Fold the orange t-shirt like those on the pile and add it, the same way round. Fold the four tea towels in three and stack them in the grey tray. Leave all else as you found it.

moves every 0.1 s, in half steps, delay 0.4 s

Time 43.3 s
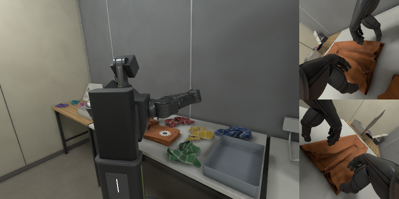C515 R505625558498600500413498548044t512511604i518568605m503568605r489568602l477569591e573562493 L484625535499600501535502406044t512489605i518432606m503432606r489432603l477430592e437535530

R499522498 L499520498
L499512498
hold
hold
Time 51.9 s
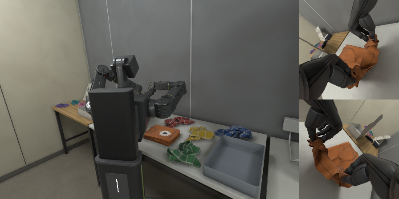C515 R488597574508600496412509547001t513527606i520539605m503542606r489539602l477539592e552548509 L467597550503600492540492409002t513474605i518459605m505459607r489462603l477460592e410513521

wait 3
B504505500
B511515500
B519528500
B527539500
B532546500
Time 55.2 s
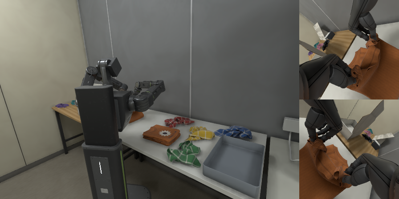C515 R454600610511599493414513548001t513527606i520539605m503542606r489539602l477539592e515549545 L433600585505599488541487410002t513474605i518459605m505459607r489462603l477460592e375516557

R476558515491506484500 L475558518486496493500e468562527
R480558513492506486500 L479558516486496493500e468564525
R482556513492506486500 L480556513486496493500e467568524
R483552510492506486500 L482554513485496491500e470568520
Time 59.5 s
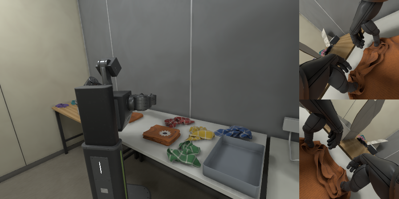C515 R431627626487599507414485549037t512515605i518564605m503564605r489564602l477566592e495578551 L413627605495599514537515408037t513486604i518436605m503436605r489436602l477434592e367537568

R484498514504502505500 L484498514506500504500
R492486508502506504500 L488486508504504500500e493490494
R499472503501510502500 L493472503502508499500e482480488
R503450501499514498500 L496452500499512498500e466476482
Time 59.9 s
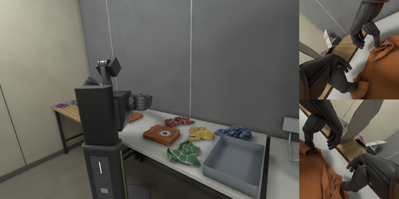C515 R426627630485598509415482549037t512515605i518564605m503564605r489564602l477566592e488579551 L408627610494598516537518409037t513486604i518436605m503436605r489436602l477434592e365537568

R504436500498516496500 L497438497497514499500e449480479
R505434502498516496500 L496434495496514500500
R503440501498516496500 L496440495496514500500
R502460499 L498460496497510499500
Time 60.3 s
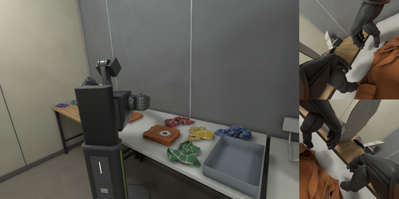C515 R424626633483598510416480551037t512515605i518564605m503564605r489564602l477566592e485579552 L406626612493598519535520408037t513486604i518436605m503436605r489436602l477434592e363536567

L501478497
R504492498
hold
hold
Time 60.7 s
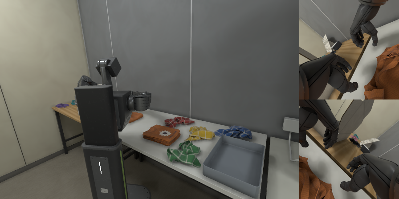C515 R425616633486598511421482558037t512515605i518564605m503564605r489564602l477566592e488573553 L405616611495598517528518406037t513486604i518436605m503436605r489436602l477434592e355532563

hold
hold
R510498483503506503500e532492499 L498496490503504501500
R519500470507512506500e567486492 L496494480503508501500
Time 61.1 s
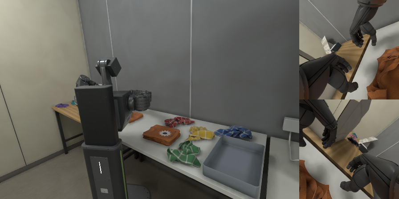C515 R425614634487599511422483561037t512515605i518564605m503564605r489564602l477566592e488571553 L405614611496598517526517405037t513486604i518436605m503436605r489436602l477434592e353531562

R531504451508516508500 L491492469505510502500
R538506437509518509500 L489490461505510502500
R542508431507518510500 L488490459507510501500
R540510427507518510500 L488490459507510501500
R534512434507518510500 L491492465507510501500
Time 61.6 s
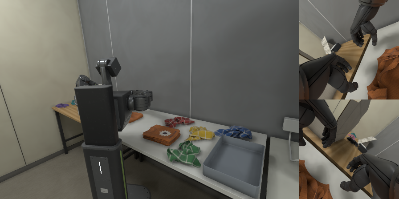C515 R426614633486598513424481562037t512515605i518564605m503564605r489564602l477566592e493569552 L404614611496598518524518405037t513486604i518436605m503436605r489436602l477434592e353531561

R528514444507518510500 L496494471505510502500
R520520456506514508500 L500496480503508501500
R512526468505512506500 L502498486503504501500
R509538476504510505500 L505498491
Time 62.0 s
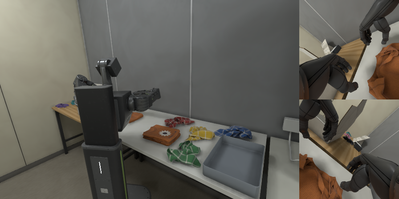C515 R433615622483596520433474569037t512515605i518564605m503564605r489564602l477566592e512565547 L402612604496597522518522404037t513486604i518436605m503436605r489436602l477434592e347530559

R505542482504508505500 L506500493
R504542485503508503500 L506500495e511496504
R502534490503508503500 L506500495503500501500e513496505
R500524500
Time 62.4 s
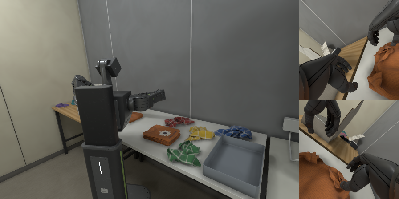C515 R436618616481595524440469573037t512515605i518564605m503564605r489564602l477566592e518569544 L402611601497597524514524404037t513486604i518436605m503436605r489436602l477434592e346530558

R499514512 L505500496
R496508526e478492514 L505500496
R493504538 L506500495502500499500
R493500547 L506500495
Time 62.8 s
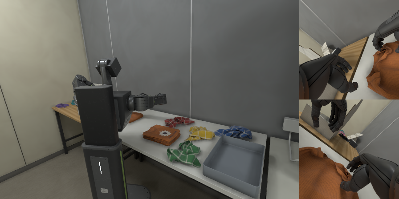C515 R437625614480594527444466575037t512515605i518564605m503564605r489564602l477566592e519577542 L403612601497597525514525404037t513486604i518436605m503436605r489436602l477434592e348530558

R492500550 L509500496
R493498547 L509500496503500501500
R492500545 L512500497
R488500542 L520502500504500500500
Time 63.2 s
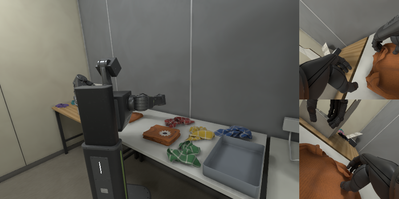C515 R436627617480594528445466576037t512515605i518564605m503564605r489564602l477566592e517578544 L404612600496597526514526404037t513486604i518436605m503436605r489436602l477434592e349530559

R488500542 L530504504504498500500
R488500542 L545508513506498499500
R491500539 L557512520507498501500e569514528
R496498535 L565516528507498501500e577516529
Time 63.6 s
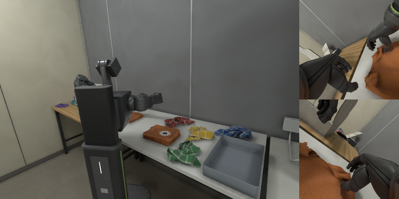C515 R434627626480594527445466576037t512515605i518564605m503564605r489564602l477566592e509574548 L405612600496596527514527405037t513486604i518436605m503436605r489436602l477434592e351530560

R502496530500502500500 L568520529507498501500
R510488526497506497500 L562522527506496499500
R517476523493510494500 L551524521506498499500
R522460521490514493500e480466509 L536526517504498500500
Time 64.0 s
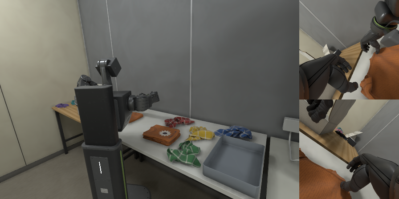C515 R433628632480594527445466576037t512515605i518564605m503564605r489564602l477566592e503573550 L411613602496595529514530406037t513486604i518436605m503436605r489436602l477434592e357532563

R526446519488514492500 L522530510
R527436516488516492500 L514536507
R525432513486516493500 L509538505e523530512
R524438509486516493500 L505536502e517526510
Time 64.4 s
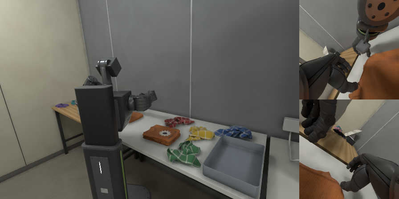C515 R434626637482595526446468578037t512515605i518564605m503564605r489564602l477566592e498570551 L421617607494594532516533407037t513486604i518436605m503436605r489436602l477434592e369535568

R521448504488514492500 L503530501e512522508
R519464498490512493500 L495522498e504516505
R518476492493510494500 L486514498
R520484487494508496500 L473508494
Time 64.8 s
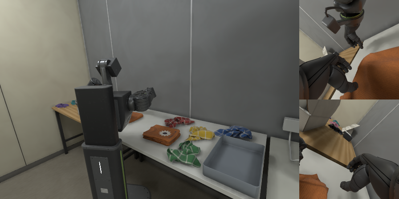C515 R438618641487597521452476584037t512515605i518564605m503564605r489564602l477566592e496564552 L424622609494594533516534407037t513486604i518436605m503436605r489436602l477434592e373540570

R522488481497508497500 L462504493
R525490478497508499500 L455502492
R526490475497508499500 L453502493
R530490474496506500500 L456502494e467496495
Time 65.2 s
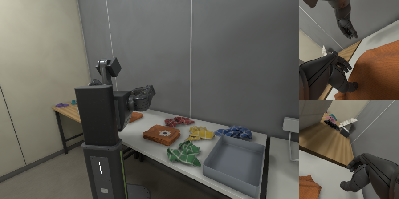C515 R441611641492598516457483589037t512515605i518564605m503564605r489564602l477566592e496559552 L424627609494594533516534407037t513486604i518436605m503436605r489436602l477434592e374543571

R533492472496506500500 L460502494500502500500e469494494
R535492471496506500500 L463502495e471494493
R536492468497506499500 L464500494500504500500e473498493
R534494467497506497500 L466502493
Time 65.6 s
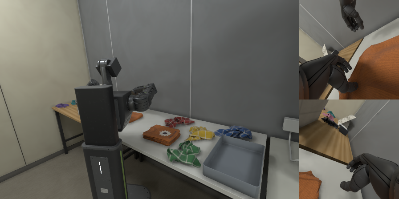C515 R446609638494599514462485591037t512515605i518564605m503564605r489564602l477566592e501554551 L416628608494594533516534407037t513485604i518436605m503436605r489436602l477434592e367542570

R536492468497508497500 L468500492500504500500t499499500
R534496469495508498500 L470500491
R533494470496506500500 L473498488500504500500
R531494471496506500500 L478484481494506501500e456492485
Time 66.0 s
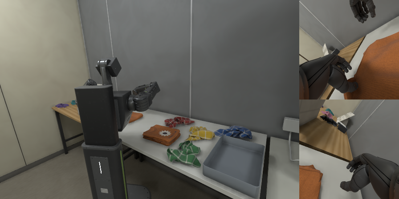C515 R450608634495599512464487592037t512515605i518564605m503564605r489564602l477566592e506552549 L411628608495594533515534407037t513485604i518436605m503436605r489436602l477434592e363541569

R529496472496506500500 L482466475489512500500e436488474
R526496475497508497500 L487442466482514499500e415482461
R523496479497508497500 L490422463481516497500e406482450
R520496482497506497500 L493418466479516498500t500501500e409486448
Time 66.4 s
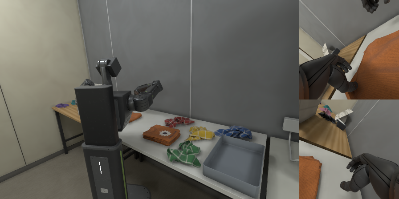C515 R456608630496599511468489594037t512515605i518564605m503564605r489564602l477566592e512549546 L406628607496594533514534407036t513484604i518436605m503436605r489436602l477434592e358541567

R518496486496506500500 L494426472480516500500e424494453
L498450481485512500500
R506498493 L500472489
hold
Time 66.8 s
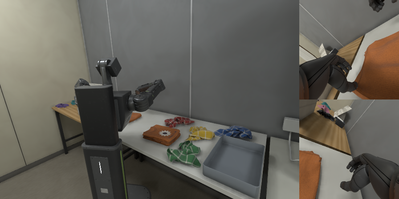C515 R461607626498600508472491596037t512515605i518564605m503564605r489564602l477566592e516547543 L403619601498597525506525403035t512484604i518437605m503436605r489436602l477434592e343538560

hold
hold
hold
B498502498
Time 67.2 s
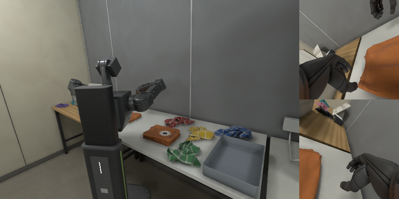C515 R463607624498600507474493596037t512515605i518564605m503564605r489564602l477566592e517547543 L403611598500598517500517402036t512485604i518437605m503436605r489436602l477434592e336537555

B493507491
B486515482
B478524472
B471533464
B466539456
